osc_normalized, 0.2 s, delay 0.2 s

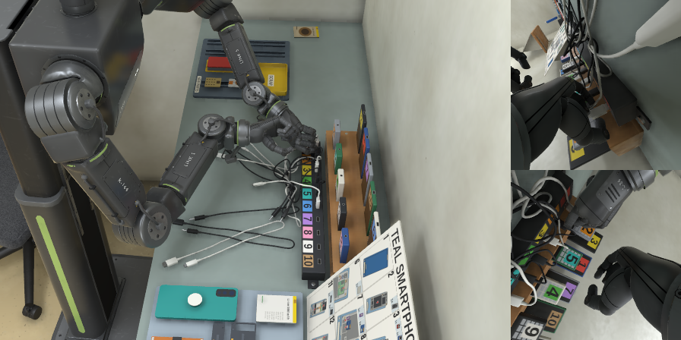R 483 55 140, 85 -51 -14, 52 83 17, 5, tips 15 27 91, 15 52 92, 5 36 62, -9 34 55, -18 33 50. L 535 174 49, 93 8 -36, -8 100 0, 13, tips 15 -21 91, 15 -56 91, 5 -37 61, -8 -34 54, -18 -33 49. Base. Camera 492 -991 1109, -7 70 -71, 99 11 0

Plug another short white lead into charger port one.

[0.000, 0.000, 0.000, 0.000, 0.000, 0.000, 0.88, 0.000, 0.000, 0.000, 0.000, 0.000, 0.000, 0.000, 0.000, 0.000, 0.000, 0.000, 0.000, 0.000, 0.000, 0.000, 0.002, -0.008, 0.035, 0.000, -0.006, -0.007, 0.67, 0.000, 0.000, 0.000, 0.000, 0.000, 0.000, 0.000, 0.000, 0.000, 0.000, 0.000, 0.006, 0.000, 0.000, 0.000, 0.000, 0.000, 0.000]
